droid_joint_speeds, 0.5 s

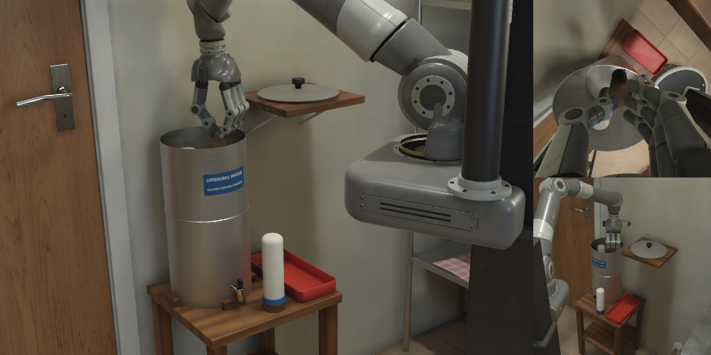R joints -10 49 -45 80 11 79 109, 659 -198 911, -4 -1 -100, -98 -17 4, 7, tips 0 -16 176, 30 14 178, 0 14 178, -30 13 178. Torso joints 707. Base. Camera -351 1169 1356, 51 -80 -32, -84 -53 -3

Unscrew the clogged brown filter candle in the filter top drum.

[0.01, 0.04, 0.02, 0.01, 0.04, -0.05, 0.00, 0.96, 0.000, 0.000, 0.000, 0.000, 0.000, 0.000, 0.000, 0.000, 0.000, 0.000, 0.000, 0.000, 0.000, 0.000, 0.000, 0.000]
